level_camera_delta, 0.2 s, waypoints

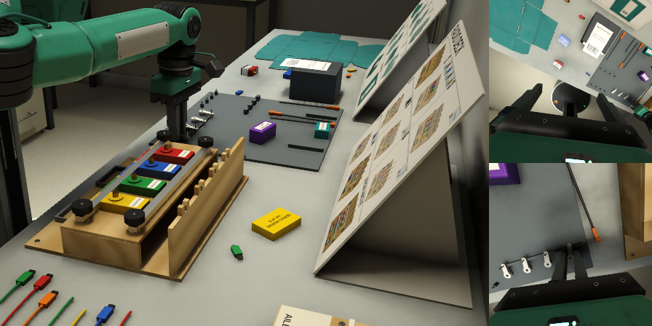R -117 411 994, 0 100 0, -41 0 -91, 14. L 35 112 1409, 0 100 0, 0 0 -100, 110. Base. Camera 431, 1 43 90, 100 -3 0

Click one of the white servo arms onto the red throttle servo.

R500497500500500500486 L500500500 B500500500
